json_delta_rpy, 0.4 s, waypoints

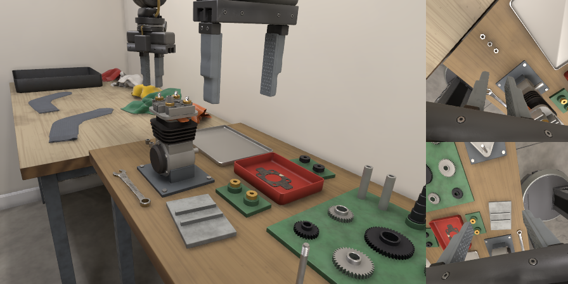R 444 -298 267, 0 0 -100, -100 -6 0, 76. L 485 152 193, 0 -1 -100, 60 -80 0, 26. Base. Camera 235 -590 339, 47 80 -37, 87 -49 3

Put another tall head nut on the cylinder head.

{"right": {"position": {"x": 0.0, "y": -0.2, "z": -0.3}}, "left": {"position": {"x": 0.4, "y": 4.5, "z": -55.7}, "rotation": {"roll": 0.3, "pitch": 0.1, "yaw": 46.8}}, "base": {"forward": -0.1, "left": 0.0, "turn_left": 0.0}}
